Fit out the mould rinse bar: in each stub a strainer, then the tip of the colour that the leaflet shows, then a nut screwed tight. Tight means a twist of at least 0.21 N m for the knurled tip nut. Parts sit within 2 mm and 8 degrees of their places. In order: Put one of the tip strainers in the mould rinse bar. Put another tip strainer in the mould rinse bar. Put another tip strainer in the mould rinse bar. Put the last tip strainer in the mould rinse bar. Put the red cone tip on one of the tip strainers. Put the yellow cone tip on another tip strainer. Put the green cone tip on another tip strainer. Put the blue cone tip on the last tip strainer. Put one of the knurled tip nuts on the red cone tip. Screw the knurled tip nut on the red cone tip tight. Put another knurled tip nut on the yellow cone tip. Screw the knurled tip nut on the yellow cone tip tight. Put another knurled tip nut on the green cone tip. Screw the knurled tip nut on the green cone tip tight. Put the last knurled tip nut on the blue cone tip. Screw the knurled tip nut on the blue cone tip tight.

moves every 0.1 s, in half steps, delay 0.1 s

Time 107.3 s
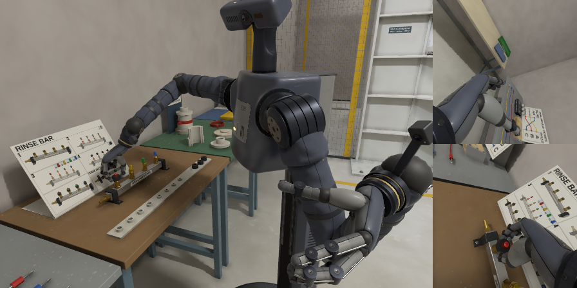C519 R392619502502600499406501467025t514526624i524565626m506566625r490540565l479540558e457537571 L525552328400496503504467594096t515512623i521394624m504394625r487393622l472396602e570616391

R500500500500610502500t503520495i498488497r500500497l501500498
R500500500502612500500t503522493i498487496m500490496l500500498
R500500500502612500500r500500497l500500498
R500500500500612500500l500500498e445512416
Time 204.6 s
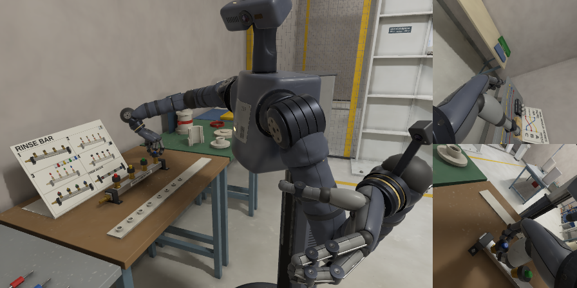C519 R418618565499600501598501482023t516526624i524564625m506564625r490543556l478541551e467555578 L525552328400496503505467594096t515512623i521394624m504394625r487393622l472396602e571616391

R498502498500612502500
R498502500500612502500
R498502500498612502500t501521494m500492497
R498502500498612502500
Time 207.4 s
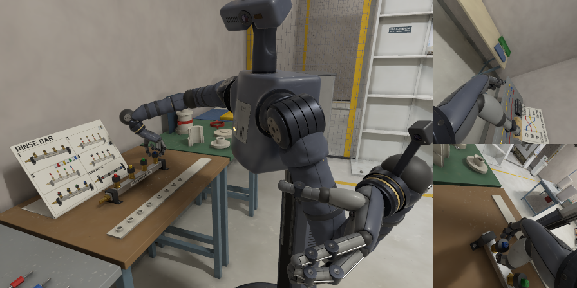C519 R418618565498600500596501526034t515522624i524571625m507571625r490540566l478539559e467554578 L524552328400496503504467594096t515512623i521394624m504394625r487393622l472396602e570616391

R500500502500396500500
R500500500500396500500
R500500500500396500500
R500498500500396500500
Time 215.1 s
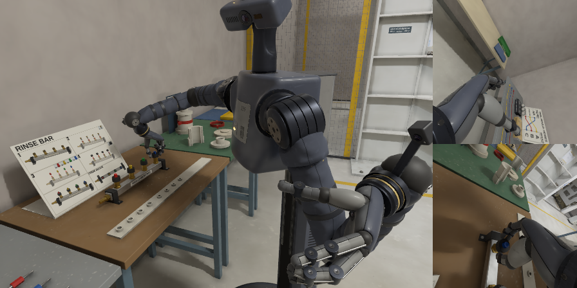C519 R418619565499600499558501581034t515522624i524571625m507571625r490540566l478539559e471552581 L524552328400496503504467594096t515512623i521394624m504394625r487393622l472396602e570616391

R500498502500396500500
R500498502500396500500
R500500500500396500500
R500500500500396500500
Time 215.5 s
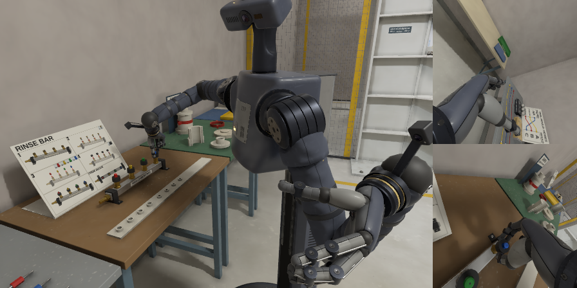C519 R418619565500600499485501599034t515522624i524571625m507571625r490540566l479539560e482545588 L524552328400496503504467594096t515512623i521394624m504394625r487393622l472396602e570616391

R500500500500394500500
R500500500498394500500e574448517
R500500500498398500500
R498498500498408502500
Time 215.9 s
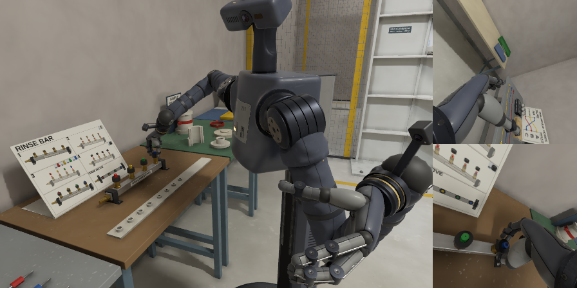C519 R418619565502600500420502560034t515522624i524571625m507571625r490540566l479539560e497534592 L525552328400496503504467594096t515512623i521394624m504394625r487393622l472396602e571616391

R500500502498416500500
R497500503498434502500
R495498503497466503500
R496498501498490502500
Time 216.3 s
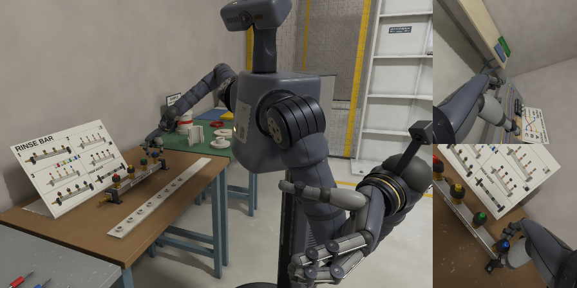C519 R418619565502600500400502502034t515522624i524571625m507571625r490540566l479539560e503527592 L525552328400496503504467594096t515512623i521394624m504394625r487393622l472396602e571616390

hold
hold
R500500502
R500500502500502500500t500504500i500495500m500495500
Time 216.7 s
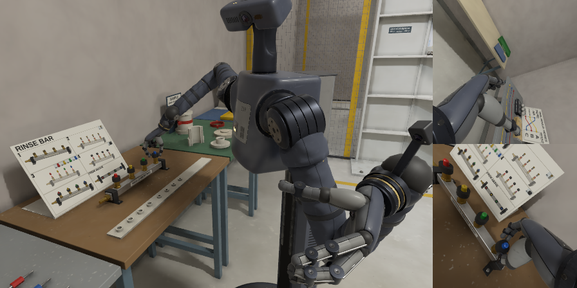C519 R418619565501600499400501498034t515522624i524571625m507571625r490540566l479539560e503526592 L525552328400496503504467594096t515512623i521394624m504394625r487393622l472396602e571616390

R500500502500504500500t500499500
R500498500500508500500i500495500m500495500
R500500500500508500500i500495500m500495500
R500500500500508500500i500495500m500495500
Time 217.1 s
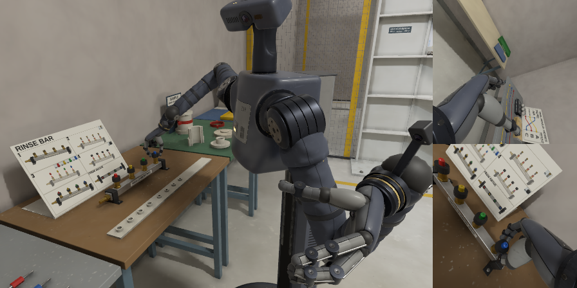C519 R418618565501600499400501502029t515522624i524566625m507566625r490540566l479539560e503526592 L525552328400496503504467594096t515512623i521394624m504394625r487393622l472396602e571616390

R500500500500508500500i500499500m500495500
R502500498500516500500t501507499i499497499m500498499l500500499
R502502498500534500500t501515497i498493498m499494497r500500497l500500498
R502502500500558500500t502522495i498489497m499490495l501500497
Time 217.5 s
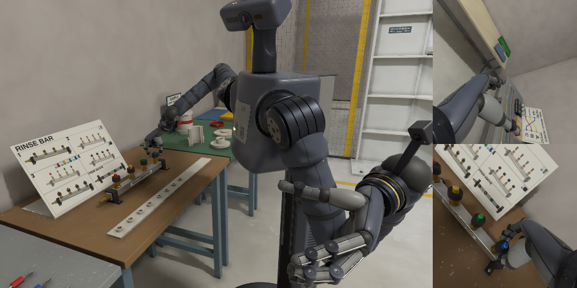C519 R418619565501600499401501512026t514523624i524564626m507564626r490540566l479539559e503527592 L524552328400496503504467594096t515512623i521394624m504394625r487393622l472396602e571616390

R502500500500584500500t502520495i498489496r500500497
R500500500500604500500t503520495i498488496m500488495r500500497l501501497
R500500500500612500500r500500497
R502500498500612498500r500500497l500500498
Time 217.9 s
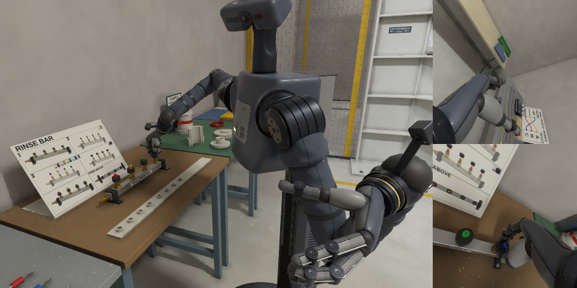C519 R418619565500600498428501569024t514524624i524563625m506563625r490540562l479539556e497533592 L525552328400496503504467594096t515512623i521394624m504394625r487393622l472396602e571616390

R500500498500612498500m499489496r500500497l500500498
R500500498500612498500
R501500496500612498500r500501498l500501498
R501500496500612498500
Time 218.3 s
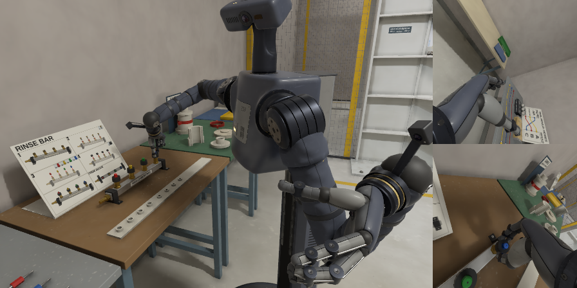C519 R418619566498600498501502600024t515524624i524563625m506563625r490540558l479540553e482545587 L524552328400496503504467594096t515512623i521394624m504394625r487393622l472396602e571616390

R501500496500612498500e443532464
R499500496500612500500t502520494r499501499l500501499
R499500496500612500500
R499500496498612500500
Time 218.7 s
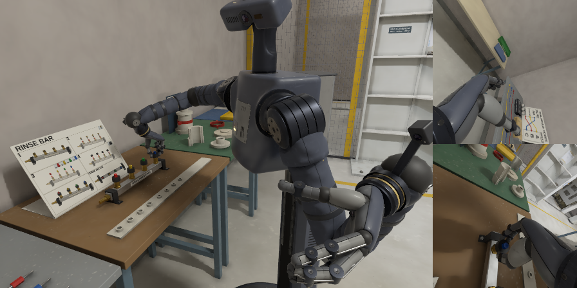C519 R418619566498600501574501568024t514525624i524563625m506564626r490541557l479541552e471552581 L524552328400496503505467594096t515512623i521394624m504394625r487393622l472396602e571616391

R499500496498614500500t502520495r500501499l500501499
R497500495498614502500
R497500495498612502500e505494505
R497500497498612502500
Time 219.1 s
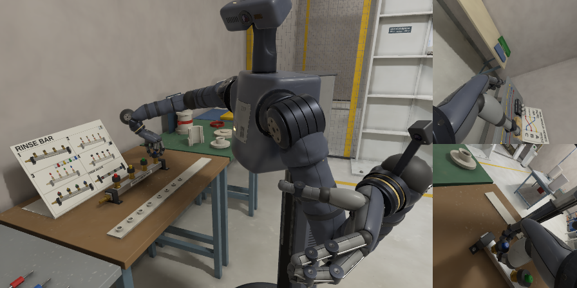C519 R419619565499600502600501492024t515525624i524564625m506564626r490542556l478542551e467556578 L525552328400496503505467594096t515512623i521394624m504394625r487393622l472396602e571616391

R497500497500612502500
R497500497500612502500
R496500499500612502500
R496500499500612502500
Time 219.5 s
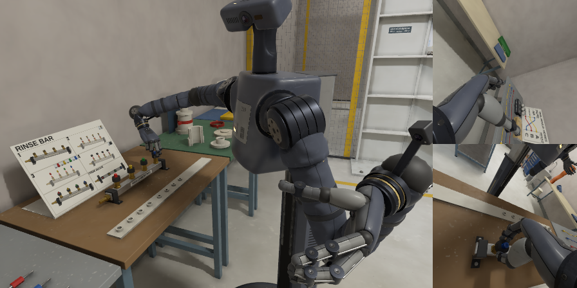C519 R418619565500600502562501422024t515525624i524564625m506563625r490542556l478542551e473553582 L525552328400496503505467594096t515512623i521394624m504394625r487393622l472396602e571616390

R496500499500612502500t500520494r500501500
R496500501500612502500
R496500501500612502500
R498500502500596502500
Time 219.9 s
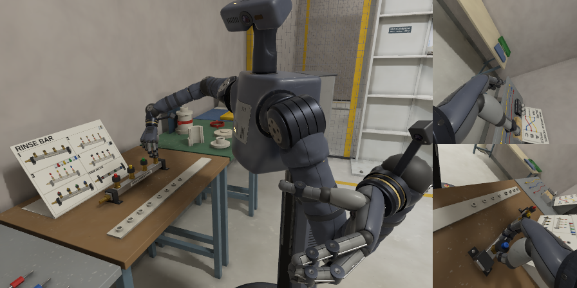C519 R418619565502600502485502401024t515524624i524563625m506563625r490543556l478542551e487542589 L525552328400496503504467594096t515512623i521394624m504394625r487393622l472396602e571616390

R498500502500554502500
hold
hold
hold
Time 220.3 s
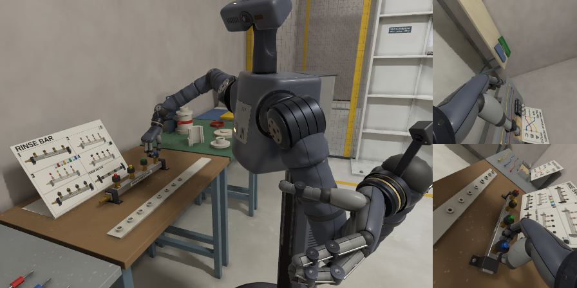C519 R418619565502600501453501412024t514524624i524563625m506563625r490543556l478542551e494533591 L525552328400496503504467594096t515512623i521394624m504394625r487393622l472396602e571616390

R498500502500496502500t500513497i499493498m500494497
R498500502500490502500t500502500i500499500m500499500
R498500502500476500500t500499500i500501500m500501500
R500500500500460500500t499498500i500502500m500502500
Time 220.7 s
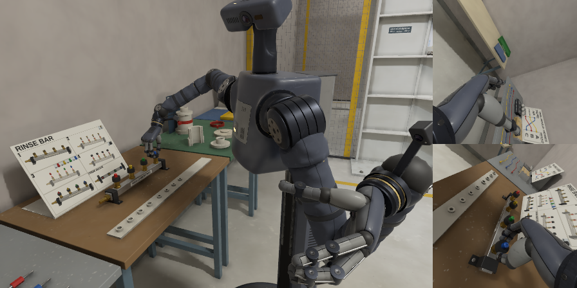C519 R418619565501600500457501410026t515523624i524564626m506564626r490543556l478542551e494533591 L525552328400496503504467594096t515512623i521394624m504394625r487393622l472396602e571616390

R500500500500432500500t499497500i500503500m500504500
R500500500502408500500t500496500i500503500m500504500
R500502500500396500500t500498500i500503500m500504500
R502502500500392498500t500501500i500504500m500504500r500498504l500499501
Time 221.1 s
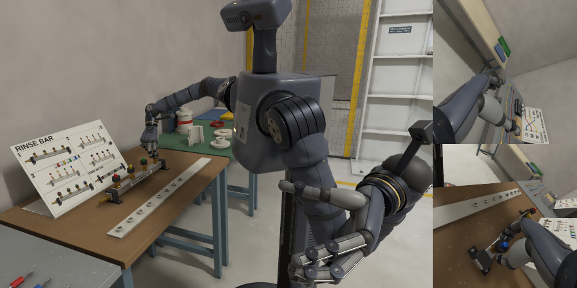C519 R418619565500600501509501400033t514519624i524568626m506568626r490543556l478542551e487542589 L525552328400496503504467594096t515512623i521394624m504394625r487393622l472396602e571616390

R502500500502392498500t501503500r500499504l501498505e433548462
R500498498502394498500r500499507l500498504
R500498498500394498500r500499505l501498506
R502500500500394498500m501500500r500499505
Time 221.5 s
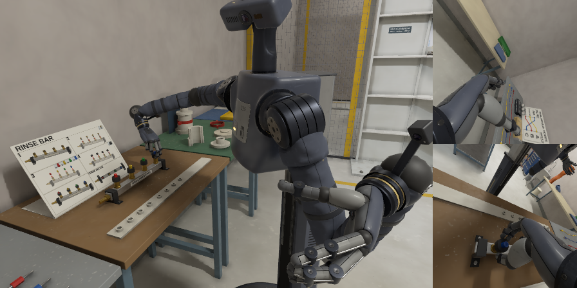C519 R418619565499600501576501435034t515522624i524571626m506571626r490541562l478540555e473553582 L524552328400496503504467594096t515512623i521394624m504394625r487393622l472396602e571616391

R502500502502392498500r500500502l501500504
R502500502502392498500r500500502
R500500500502394500500l500500501
R500500500502394500500
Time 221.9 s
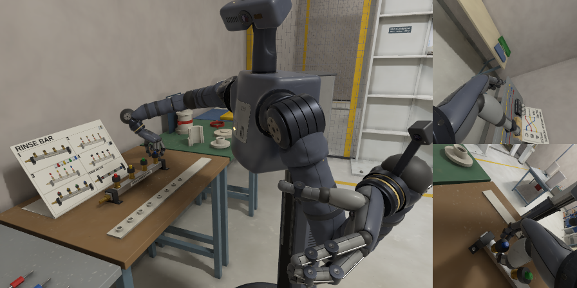C519 R418619565499600500600501507034t515522624i524571626m507571626r490541566l479539560e467555578 L524552328400496503504467594096t515512623i521394624m504394625r487393622l472396602e570616391

R500498500500394500500
R500498502500396498500
R500500502502396498500
R500502500500394500500
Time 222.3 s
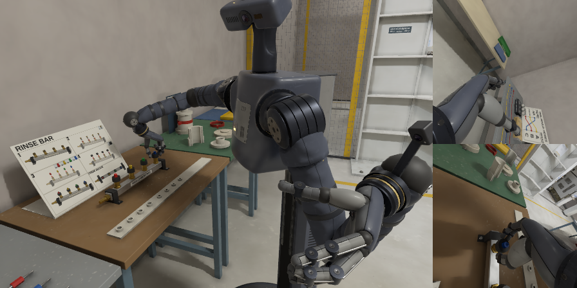C519 R418619565499600499566501575034t515522624i524571626m507571626r490540566l479539560e470553580 L524552328400496503504467594096t515512623i521394624m504394625r487393622l472396602e570616391

R500500500500394500500
R500498500500396500500
R500500500500396500500
R500500500500396500500
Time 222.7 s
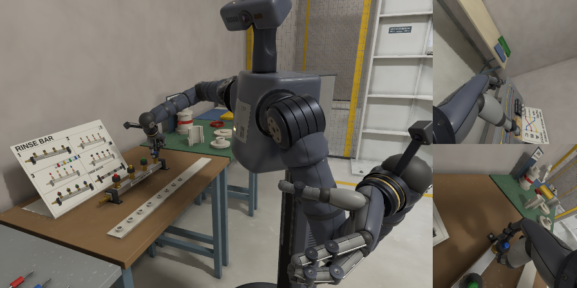C519 R418619565499600499494501600034t515522624i524571626m507571626r490540566l479539560e479547586 L525552328400496503504467594096t515512623i521394624m504394625r487393622l472396602e570616391

R500500500500396500500
R500500500498396500500
R500500500498394500500e572448516
R500500500498396500500
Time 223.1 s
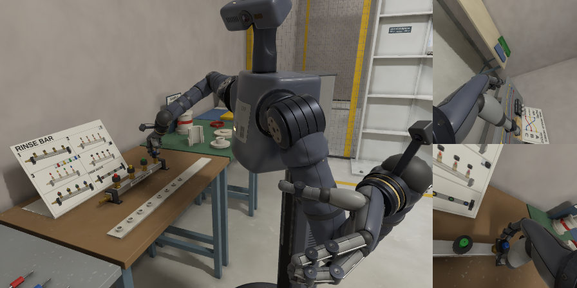C519 R418619565501600499426501567034t515522624i524571626m507571626r490540566l479539560e493536591 L525552328400496503504467594096t515512623i521394624m504394625r487393622l472396602e570616391

R500498500498408502500
R500500502498420502500
R497500503498434502500
R495498503498462502500
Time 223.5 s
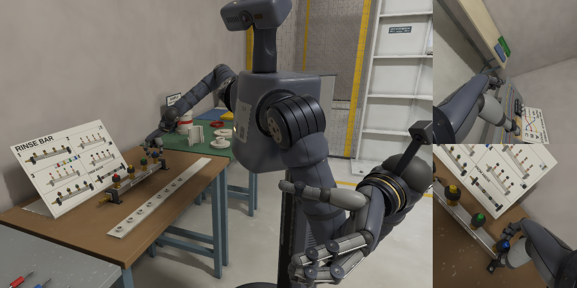C519 R418619565502600500400502508034t515522624i524571626m507571626r490540566l479539560e503528592 L525552328400496503504467594096t515512623i521394624m504394625r487393622l472396602e571616391

hold
hold
R500500502500502500500
hold
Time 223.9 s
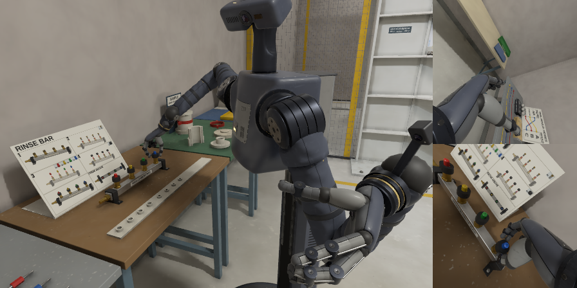C519 R418619565501600499400501497034t515522624i524571626m507571626r490540566l479539560e503526592 L525552328400496503504467594096t515512623i521394624m504394625r487393622l472396602e571616391

R500500500500502500500t500505500i500494500m500494500
R500500500500504500500
R500500500500506500500t500499500i500493500m500494500
R500500500500508500500t500499500i500493500m500494500
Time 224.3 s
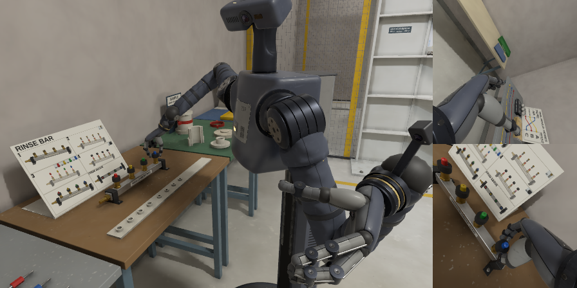C519 R418619565501600499400501500028t515523625i524566626m507566626r490540566l479539560e503526592 L525552328400496503504467594096t515512623i521394624m504394625r487393622l472396602e571616391

R500500500500508500500t500504499i499497499m500498499
R500500500500508500500t502521495i498492497m499493496r500500498l500500498
R502500500500514500500t504534488i498486494m499487493r500500497
R502500500500532500500t505539484i497482493m499483492r500500497l501500497
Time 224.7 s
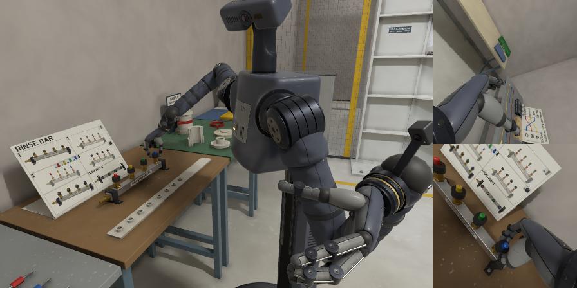C519 R418619565501600499400501506025t514524624i524564625m506564625r490540565l479539559e503527592 L524552328400496503504467594096t515512623i521394624m504394625r487393622l472396602e571616391

R500500500500556500500r500500497
R498498500500582500500i497481493m499482492r500500497l501501497
R500498500500600500500r500500497
R500498500500608500500r500500497l500500498
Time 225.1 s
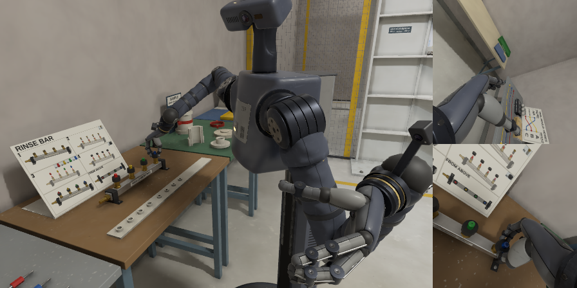C519 R418619565501600498414501550023t515526624i525563625m506564625r490540561l479540555e500531592 L525552328400496503504467594096t515512623i521394624m504394625r487393622l472396602e571616391

R498498500502608500500r500500497l500500498
R498498500502608498500
R500498500500610498500
R500500500500610500500r499501498l500501499
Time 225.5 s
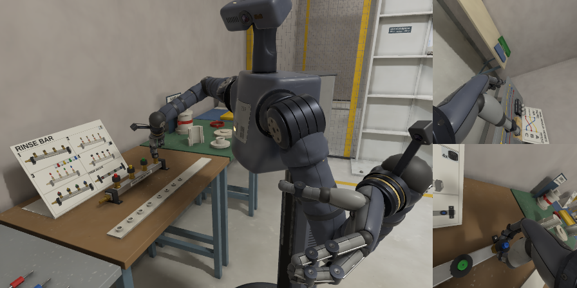C519 R418619565499600499475501597023t514526624i525563625m506564625r491540558l479540553e486542589 L525552328400496503504467594096t515512623i521394624m504394625r487393622l472396602e571616391

R500498498500610500500e434538464
R500498498498608498500
R498498498498608498500t506537485r500501499l500501499
R500498498500610500500
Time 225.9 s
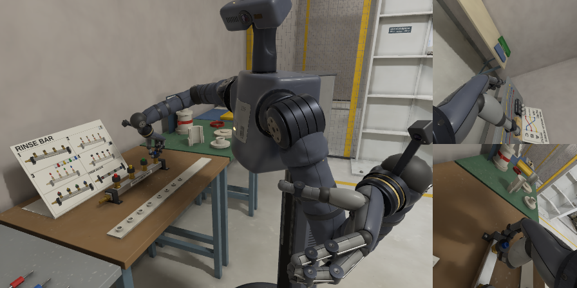C519 R418619565499600500552501586022t514526624i525563625m506564625r490541557l478541552e473550582 L524552328400496503504467594096t515512623i521394624m504394625r487393622l472396602e571616391

R500498498500610500500
R498498498498610500500t507536485m499481491r500502499
R498500498498608502500
R498500498500608502500
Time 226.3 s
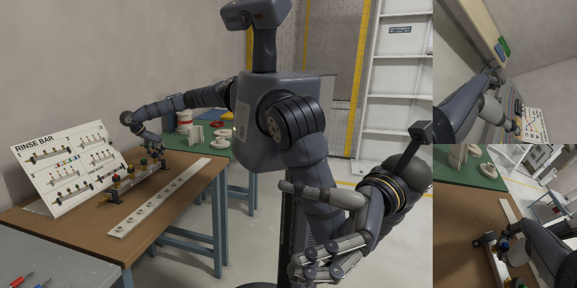C519 R418619565499600501597500522022t515526624i526563625m506565625r490543556l478542551e467555578 L524552328400496503504467594096t515512623i521394624m504394625r487393622l472396602e571616391

R498498498500610502500
R498500498498610502500
R500500500498610502500i495480492
R500498500500608502500
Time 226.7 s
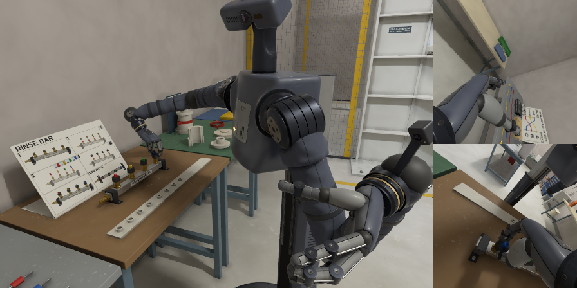C519 R418619565500600502584501446023t516526624i526563625m507564625r490543556l478542551e469555579 L524552328400496503505467594096t515512623i521394624m504394625r487393622l472396602e570616391

R502498500500608502500
R502500498500608502500
R500500498500606502500
R499498496500600502500t510537484i497483493
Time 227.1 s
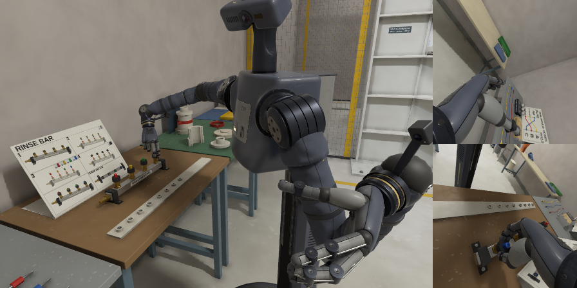C519 R419619565501600502521502402022t511526624i524561625m507565625r490543556l478542551e481548587 L525552328400496503505467594096t515512623i521394624m504394625r487393622l472396602e570616391

R495498497500590502500
R495498497500576502500t516537484i497486494m498478490e544452514
R497498497500560502500
R496498499500534502500t521537485
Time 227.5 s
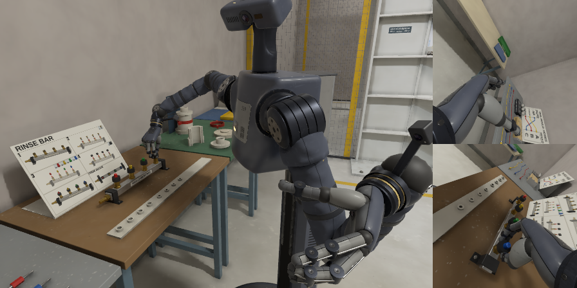C519 R419619565502600501462501408020t505527623i525559624m509566625r490543556l478542551e492535591 L525552328400496503504467594096t515512623i521394624m504394625r487393622l472396602e570616391

R496498499
Rt524537484i496486495
hold
Rt516526493i497491497m497485494
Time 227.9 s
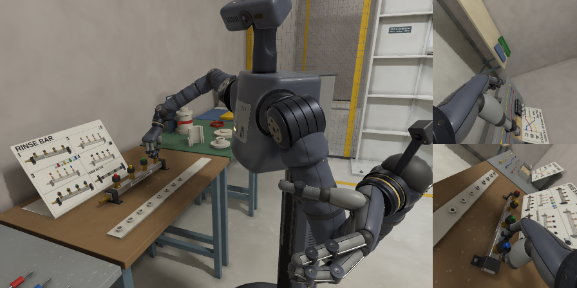C519 R419619564502600500454501411020t505527623i525559624m510566625r490543556l478542551e495533591 L525552328400496503504467594096t515512623i521394624m504394625r487393622l472396602e571616391

R496496499502498500500t504506499i499498499m499496499
R496492499502490500500t500499500i500501500m500501500
R496486499500476502500t500498500i500503500m500502500
R498476500500458502500t500498500i500503500m501503500
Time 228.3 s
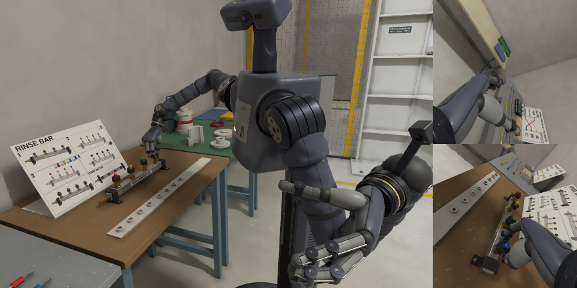C519 R419619564502600500458501409025t504524623i526561625m510567626r490543556l478542551e494533591 L525552328400496503504467594096t515512623i521394624m504394625r487393622l472396602e571616391

R500464500502436500500t501496500i500505500m500505500r500499501l500500501
R500452500502420500500t506490500i500515500m499512499r500498504l500499504
R502446498500408498500t508483501i499522501m498519500l500499503
R512446494500402498500t507487501m498514500r500499506l501498505
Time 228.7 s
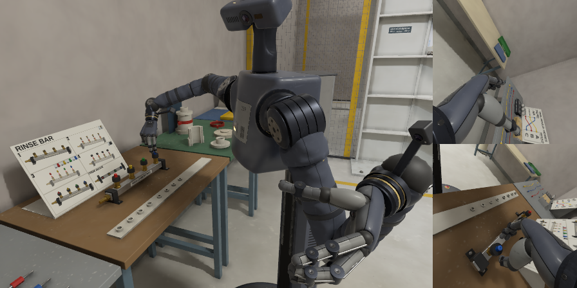C519 R418610564500600501506501400043t508517623i526573625m509577625r490542558l478541553e489538590 L525552328400496503504467594096t515512623i521394624m504394625r487393622l472396602e571616391

R521450488500398498500t505493501i499509500m498507500l500500503
R533452483502398498500t503498500r500500504l500500503
R545456475502398498500i499501500m499500500
R551462473502406498500t501500500r500500502
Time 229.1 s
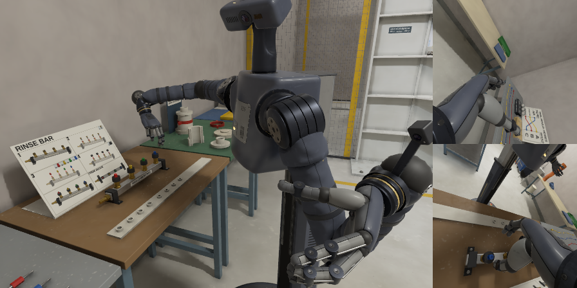C519 R424600561499600501571502429065t514507624i524586625m507587625r490541564l478540558e480545587 L524552328400496503504467594096t515512623i521394624m504394625r487393622l472396602e571616391

R542474479500434498500l501500501
R530484484500460498500r500499501e501486504
R524488487500472498500r500499501e501480504
R524488487500474498500l500499501e503480503
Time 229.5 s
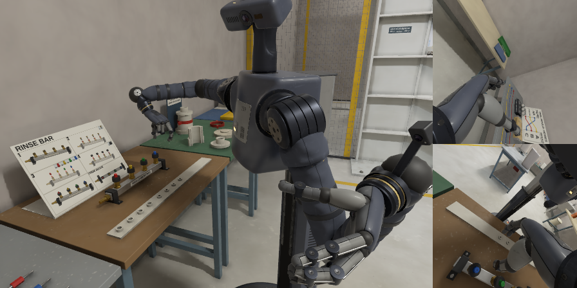C519 R432594557498600501594502466065t515507624i524586626m507587626r490540565l479540559e480544587 L525552328400496503504467594096t515512623i521394624m504394625r487393622l472396602e570616391

R525490487500474498500e503480503 Le500500500
R526490485500476498500e505484505
R526488485500480500500e507484504 Le503502497
R516492491500488500500
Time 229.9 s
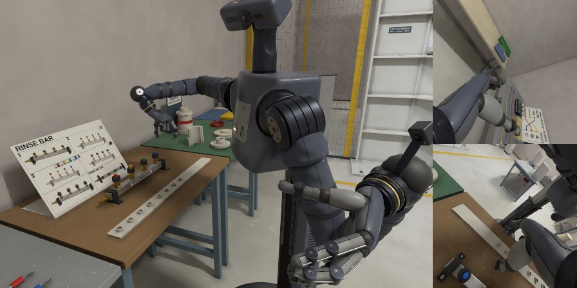C519 R437592554499600501599501483065t515507624i524586626m507587626r490540566l478539560e481540587 L524552328400496503504467594096t515512623i521394624m504394625r487393622l472396602e570616391

R504498499
hold
hold
hold
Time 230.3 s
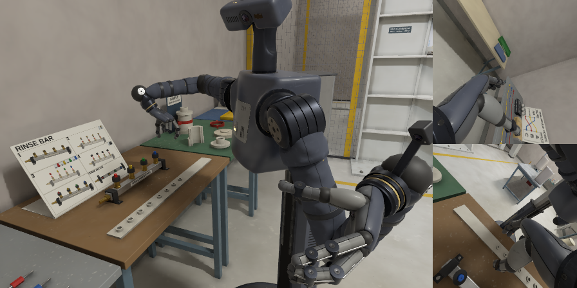C519 R438592553499600501599501487065t515507624i524586626m507587626r490540566l478539560e482539587 L524552328400496503504467594096t515512623i521394624m504394625r487393622l472396602e570616391

hold
hold
hold
hold
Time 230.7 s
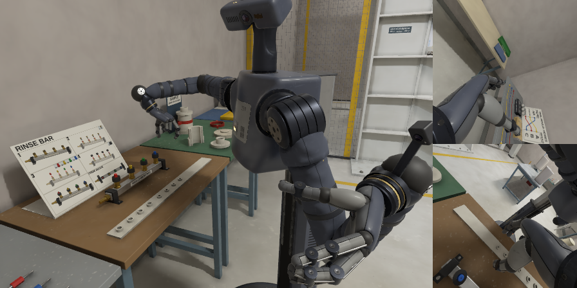C519 R438592553499600501599501486065t515507624i524586626m507587626r490540566l478539560e482539587 L525552328400496503504467594096t515512623i521394624m504394625r487393622l472396602e570616391

hold
hold
hold
hold
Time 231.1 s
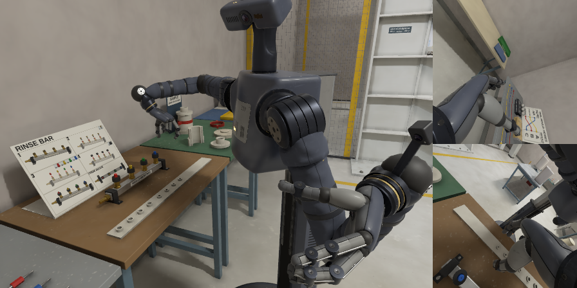C519 R438592553499600501599501486065t515507624i524586626m507587626r490540566l478539560e482539587 L525552328400496503504467594096t515512623i521394624m504394625r487393622l472396602e570616391

hold
hold
hold
hold
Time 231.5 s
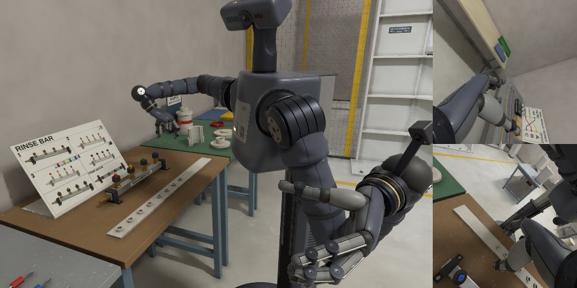C519 R438592553499600501599501486065t515507624i524586626m507587626r490540566l478539560e482539587 L525552328400496503504467594096t515512623i521394624m504394625r487393622l472396602e570616391

done
